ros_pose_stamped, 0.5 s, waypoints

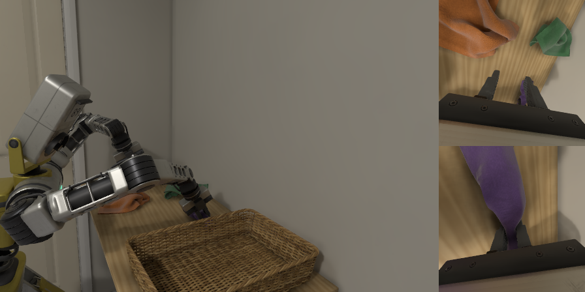R 592 -87 27, 46 3 -89, 88 5 46, 17. L 387 151 161, 42 2 -91, 90 6 42, 48. Base. Camera 181 -1028 532, 43 88 -21, 90 -43 4
right_pose: {position: {x: 0.5916, y: -0.0872, z: 0.0273}, orientation: {x: 0.668, y: 0.705, z: 0.173, w: 0.164}}
right_gripper: {position: 0.0166}
left_pose: {position: {x: 0.3872, y: 0.1506, z: 0.1607}, orientation: {x: 0.668, y: 0.711, z: 0.156, w: 0.152}}
left_gripper: {position: 0.0483}
base: {forward: 0.0000, left: 0.0000, turn_left: 0.000}

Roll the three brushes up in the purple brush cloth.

right_pose: {position: {x: 0.5868, y: -0.0872, z: 0.0273}, orientation: {x: 0.631, y: 0.670, z: 0.283, w: 0.269}}
right_gripper: {position: 0.0131}
left_pose: {position: {x: 0.3871, y: 0.1506, z: 0.1608}, orientation: {x: 0.668, y: 0.711, z: 0.156, w: 0.152}}
